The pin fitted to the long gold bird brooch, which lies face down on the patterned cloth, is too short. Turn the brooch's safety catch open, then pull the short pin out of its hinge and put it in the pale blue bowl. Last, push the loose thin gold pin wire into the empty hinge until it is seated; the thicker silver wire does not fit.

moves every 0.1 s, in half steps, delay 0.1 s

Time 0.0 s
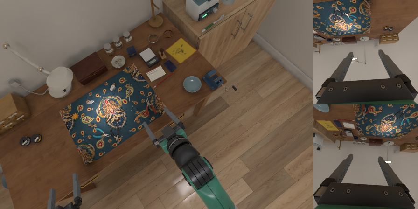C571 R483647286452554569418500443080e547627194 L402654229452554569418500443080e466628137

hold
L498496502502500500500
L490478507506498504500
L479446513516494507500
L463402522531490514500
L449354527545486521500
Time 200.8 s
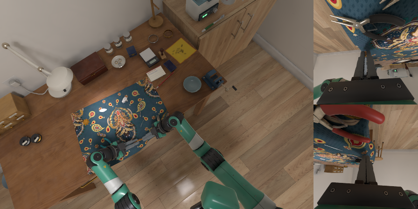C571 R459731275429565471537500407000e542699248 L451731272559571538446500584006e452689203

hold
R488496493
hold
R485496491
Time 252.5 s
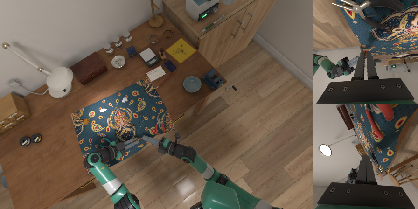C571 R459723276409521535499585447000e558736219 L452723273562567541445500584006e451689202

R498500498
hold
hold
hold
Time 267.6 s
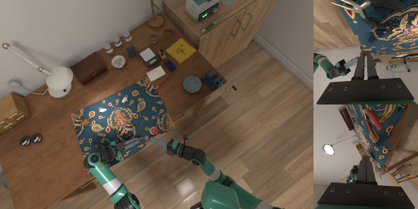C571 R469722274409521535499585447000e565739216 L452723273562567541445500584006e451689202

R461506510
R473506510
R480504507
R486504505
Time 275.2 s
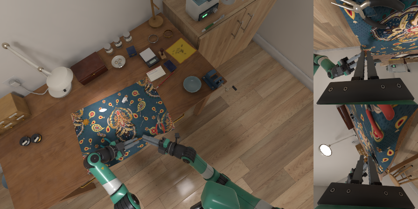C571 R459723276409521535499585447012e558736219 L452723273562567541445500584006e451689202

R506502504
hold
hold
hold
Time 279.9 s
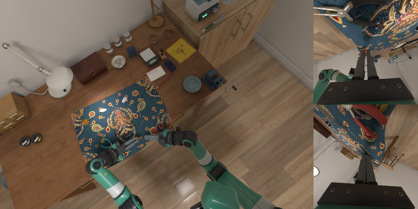C571 R462724277414550507523551417000e552725234 L451723274558563552453473584006e453699199

R498500502459488480500 L496498504523506511500
R498498504459488480500 L498498504523506511500
R498498504463488480500 L498498504523506509500
R498498504465490482500 L498498504521506509500
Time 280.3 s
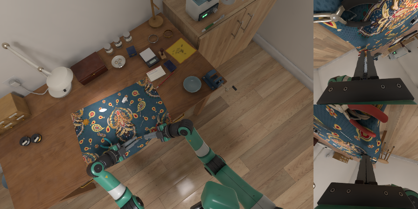C571 R462724277419558489532528410000e548715242 L451723275556559558458460581006e453703197

R498498504467490484500 L498498504519506509500
R498496502469492486500 L498500502516506507500
L498500502512504505500
R500498502488496495500
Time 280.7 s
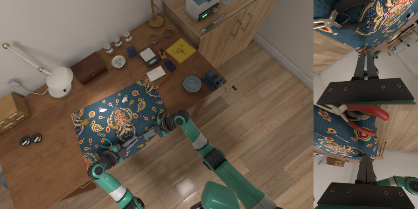C571 R461724278425561474539509408000e545702249 L451723275555556562462451578006e454706195

hold
hold
R500500500
hold
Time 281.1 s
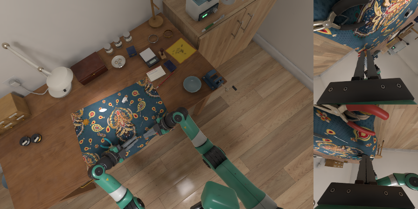C571 R461724278426561471540505409000e544698251 L450722275555555563463449577006e454707195

hold
R500502500
R498502500
hold
R500502500
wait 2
R500500500
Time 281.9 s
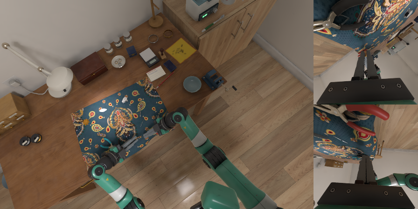C571 R461724278427561471540505409000e544698250 L450722275555555563463449577006e454707195

hold
hold
R498500500
R498502500
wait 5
R498500502
hold
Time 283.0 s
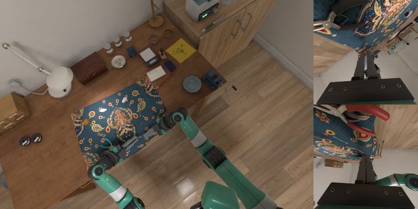C571 R461724278426561471540505409000e544698250 L450722275555555563463449577006e454707195

hold
hold
hold
hold
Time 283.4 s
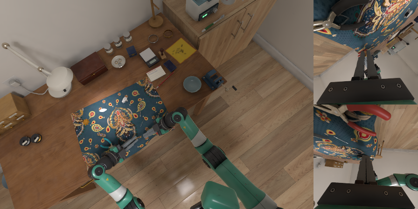C571 R461724278426561471540505409000e544697251 L450722275555555563463449577006e454707195

hold
hold
R498498500
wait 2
R498498500
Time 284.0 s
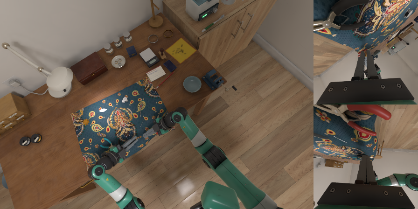C571 R461724278427561471540505409000e543697251 L450722275555555563463449577006e454707195

R496498498
hold
R496498498
hold
hold
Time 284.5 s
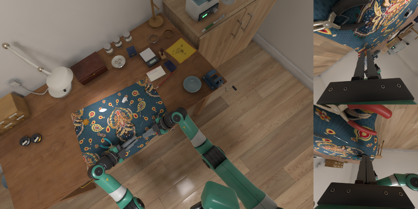C571 R460724278427562471540505409000e543696251 L450722275555555563463449577006e454707195

hold
hold
hold
hold
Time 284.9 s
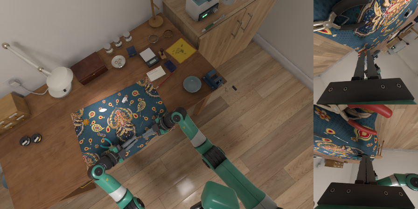C571 R460724278427562471540505409000e543696251 L450722275555555563463449577006e454707195

R496500500
hold
R496498500
R496498498
hold
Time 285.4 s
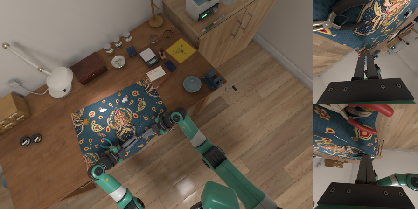C571 R460724278427561471540505409000e543696251 L450722275555555563463449577006e454707195

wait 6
R498500500
hold
hold
R498498500
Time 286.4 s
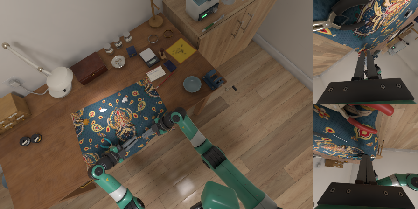C571 R459724278427561471540505409000e543696251 L450722275555555563463449577006e454707195

hold
hold
hold
hold
hold
hold
R498500498
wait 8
R496498498
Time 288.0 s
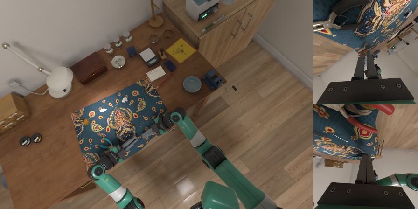C571 R459724278427562471540505409000e543695250 L450722275555555563463449577006e454707195

hold
R494498496
R492498496
hold
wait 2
